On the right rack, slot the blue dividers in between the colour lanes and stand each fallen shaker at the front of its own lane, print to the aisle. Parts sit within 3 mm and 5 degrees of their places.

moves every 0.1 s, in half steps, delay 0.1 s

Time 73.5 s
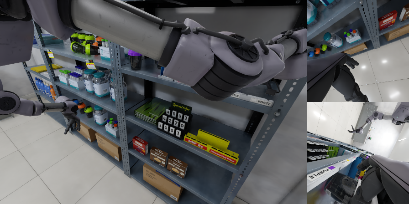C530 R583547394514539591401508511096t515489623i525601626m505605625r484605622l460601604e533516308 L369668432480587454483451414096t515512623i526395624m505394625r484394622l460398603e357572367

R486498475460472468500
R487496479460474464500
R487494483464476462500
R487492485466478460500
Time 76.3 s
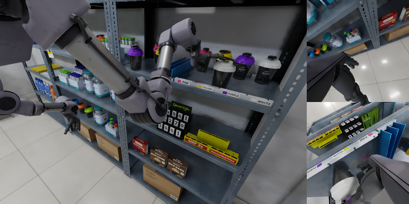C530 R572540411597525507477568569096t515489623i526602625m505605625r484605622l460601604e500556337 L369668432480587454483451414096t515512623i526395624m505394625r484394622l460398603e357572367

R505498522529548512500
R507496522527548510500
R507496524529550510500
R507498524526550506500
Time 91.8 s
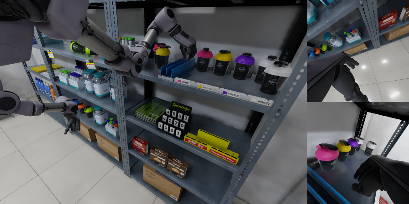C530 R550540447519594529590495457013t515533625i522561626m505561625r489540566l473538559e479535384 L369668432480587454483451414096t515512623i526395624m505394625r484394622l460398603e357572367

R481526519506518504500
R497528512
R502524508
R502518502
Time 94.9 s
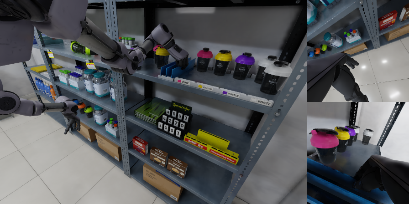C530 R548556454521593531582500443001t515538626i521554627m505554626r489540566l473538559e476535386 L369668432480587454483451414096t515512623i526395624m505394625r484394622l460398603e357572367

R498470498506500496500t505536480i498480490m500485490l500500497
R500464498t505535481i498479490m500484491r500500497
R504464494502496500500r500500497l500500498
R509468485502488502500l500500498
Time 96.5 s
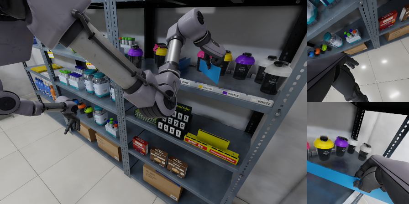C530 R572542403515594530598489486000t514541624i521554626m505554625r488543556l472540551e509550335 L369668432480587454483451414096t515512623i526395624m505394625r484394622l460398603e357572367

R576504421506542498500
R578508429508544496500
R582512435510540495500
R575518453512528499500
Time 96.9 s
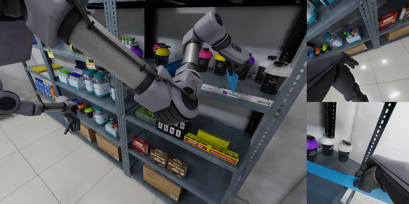C530 R589544385526593527589488456000t514541624i521554626m505554625r488543556l472540551e518542321 L369668432480587454483451414096t515512623i526395624m505394625r484394622l460398603e357572367

R558520471510516499500
R539518484504506500500
R520512493
R506506498500500500500
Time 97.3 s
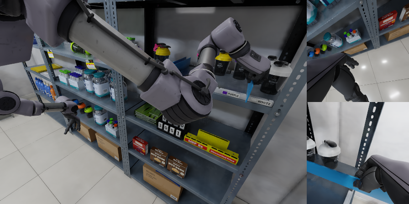C530 R602548378530591529582492443000t514541624i521554626m505554625r488543556l472540551e522538316 L369668432480587454483451414096t515512623i526395624m505394625r484394622l460398603e357572367

R500502500
hold
hold
Rt507534482i498478490
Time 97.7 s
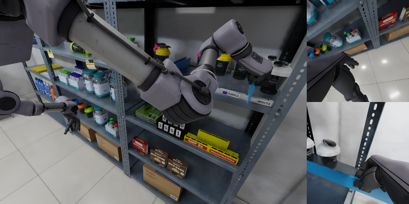C530 R603548378530591529582492443000t514541624i521554626m505554625r488543556l472540551e522538316 L369668432480587454483451414096t515512623i526395624m505394625r484394622l460398603e357572367

hold
R500500502
hold
hold
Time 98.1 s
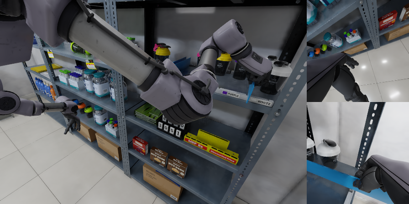C530 R603549378530591529582492443000t515541625i521554626m505554625r488543556l472540551e522538317 L369668432480587454483451414096t515512623i526395624m505394625r484394622l460398603e357572367

R500498500
hold
R500498502502500500500
R502500506504500498500
R509502512504500498500
R518504525506500496500
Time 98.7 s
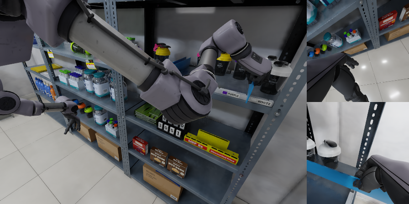C530 R604549379530590531582492443000t515541625i521554626m505554625r488543556l472540551e522538317 L369668432480587454483451414096t515512623i526395624m505394625r484394622l460398603e357572367

R526502537508498496500m500486492
R533502548
R539500556502500498500
R540502562
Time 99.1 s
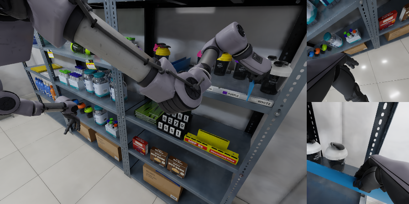C530 R610549388531589534582493444000t515541625i521554626m505554625r488543556l472540551e520539328 L369668432480587454483451414096t515512623i526395624m505394625r484394622l460398603e357572367

R537502556
R533500548
R529500542
R518500529
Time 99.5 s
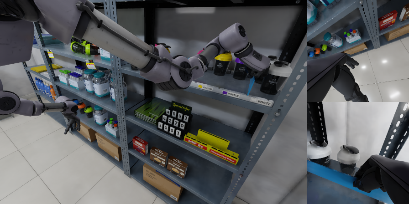C530 R618549399532588534582493444000t515541625i521554626m505554625r488543556l472540551e519533348 L369668433480587454483451414096t515512623i526395624m505394625r484394622l460398603e357572367

R509500516
R504500506
R502500504
R502500502
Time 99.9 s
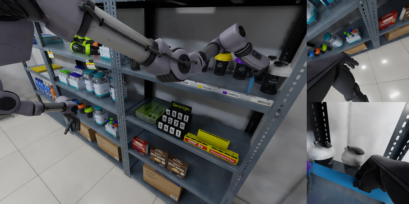C530 R620550402532588534582492443000t515541625i521554626m505554625r488543556l472540551e518529354 L369668432480587454483451414096t515512623i526395624m505394625r484394622l460398603e357572367

hold
hold
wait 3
R502500502
R502502502
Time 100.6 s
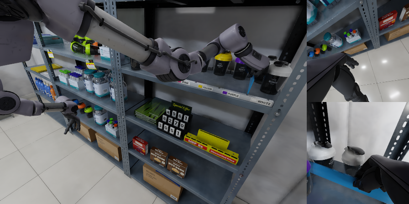C530 R620550403532588534582492443000t515541625i521554626m505554625r488543556l472540551e518529354 L369668432480587454483451414096t515512623i526395624m505394625r484394622l460398603e357572367

R500502502498500500500
R500502502496500502500
R502502502
R502504504496500502500
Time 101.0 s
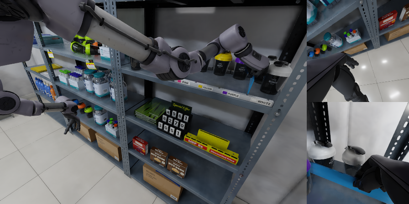C530 R620550403531589533582492444000t515541625i521554626m505554625r488543556l472540551e518528356 L369668432480587454483451414096t515512623i526395624m505394625r484394622l460398603e357572367

R502506504494500504500
R502508506496500504500
R504508506496500502500
R504510504
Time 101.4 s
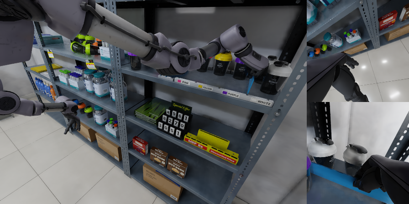C530 R621552404529591530582492444000t515541625i521554626m505554625r488543556l472540551e518525359 L369668433480587454483451414096t515512623i526395624m505394625r484394622l460398603e357572367

R502508502i498477489m500486493
R498510498504500498500
R498512498506500496500
R498512496506500496500
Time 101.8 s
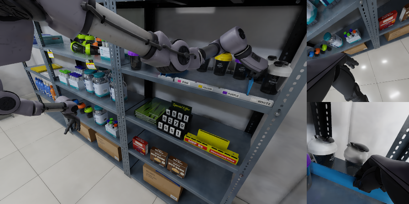C530 R621554404529591530582492444000t515541625i521554626m505554625r488543556l472540551e518525359 L369668432480587454483451414096t515512623i526395624m505394625r484394622l460398603e357572367

R500510498506500498500
R500510498504500498500
R500508498504500498500
R500506498504500498500
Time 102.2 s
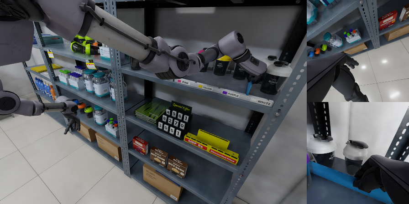C530 R621556404531589533582492444000t515541625i521554626m505554625r488543556l472540551e517528356 L369668432480587454483451414096t515512623i526395624m505394625r484394622l460398603e357572367

hold
hold
R498500500t504528486i498481491m500489494
Rt502511496i499493497m500496498
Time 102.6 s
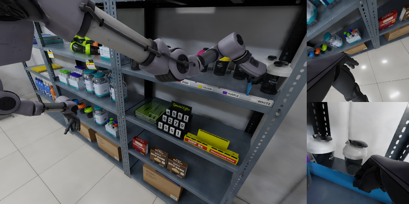C530 R621557404532588535582492443000t515541625i521554626m505553625r488543556l472540551e517530355 L369668432480587454483451414096t515512623i526395624m505394625r484394622l460398603e357572367

R500498500t500499500i500501500m500501500
R500496498
R498494498i500501500m500501500
R496490498t500500499
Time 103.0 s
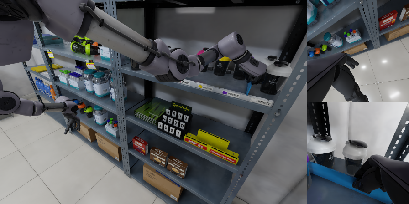C530 R621557403532588535582493443002t515539625i521555626m505555625r488543556l472540551e517530355 L369668432480587454483451414096t515512623i526395624m505394625r484394622l460398603e357572367

R494474494498500498500t500498500i500502500m500502500
R488458493t500494500i501508500m500506500r500499502l500499502
R474452506496500496500t500493500i501506499m500507500r500499505l500499504
R461454522492500494500t500496500i500504499m500504500r500499505l500499505
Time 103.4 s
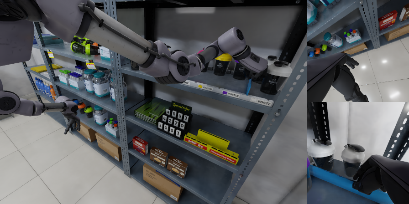C530 R619551402533588534582491443006t515536625i521558626m505558625r488542556l472540551e518531353 L369668432480587454483451414096t515512623i526395624m505394625r484394622l460398603e357572367

R438462544492502498500r500499505l500499505
R423470559494506500500i500499500m500499500r500499505l500499504
R412478569494506502500r500499505l500499504
R406484572496506504500
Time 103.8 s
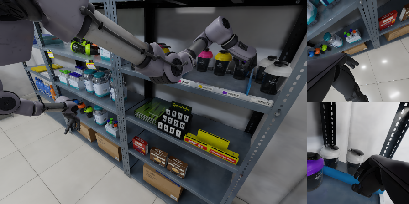C530 R606542411535589529581486442014t515532625i522562625m505562625r489541563l473539557e512533360 L369668432480587454483451414096t515512623i526395624m505394625r484394622l460398603e357572367

R402488576500504506500
R404492574500504506500
R404494574500502506500
R402496576500500506500
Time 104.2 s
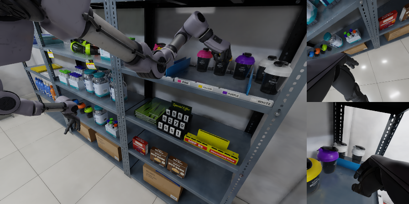C530 R586540426533591526579488440014t515532625i522561626m505561625r489540566l473538560e500533373 L369668432480587454483451414096t515512623i526395624m505394625r484394622l460398603e357572367

R404498572500500506500
R404498572502500506500
R404502572502496506500
R406504572502494508500
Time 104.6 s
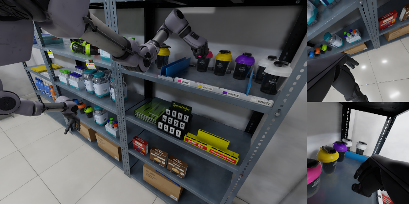C530 R564539442530592527579492439014t515532625i522561626m505561625r489540566l473538560e487531384 L369668432480587454483451414096t515512623i526395624m505394625r484394622l460398603e357572367

R412510567501496510500
R425514560501496510500
R449522545502496508500
R474528530
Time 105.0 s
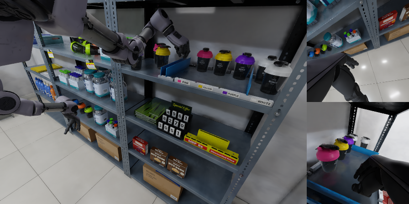C530 R545541457523593529581498442014t515532625i522561626m505561625r489540566l473538560e475526392 L369668433480587454483451414096t515512623i526395624m505394625r484394622l460398603e357572367

R491528517500498502500
R502522506
R506514502
R504508500
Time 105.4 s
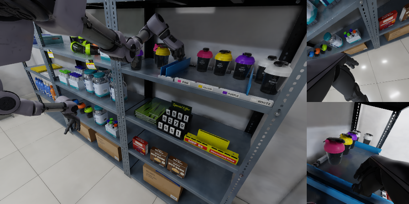C530 R541546462521593529582499443014t515532625i522561626m505561625r489540566l473538560e474525393 L369668432480587454483451414096t515512623i526395624m505394625r484394622l460398603e357572367

R502504500
hold
hold
hold
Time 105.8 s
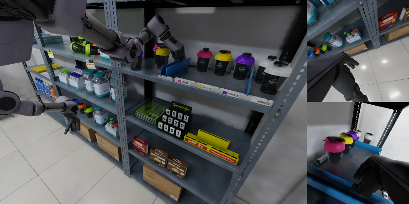C530 R542548462521593530582500443014t515532625i522561626m505561625r489540566l473538560e474525392 L369668432480587454483451414096t515512623i526395624m505394625r484394622l460398603e357572367

hold
R502508502
R506518504502500500500
R508532508
R509540510
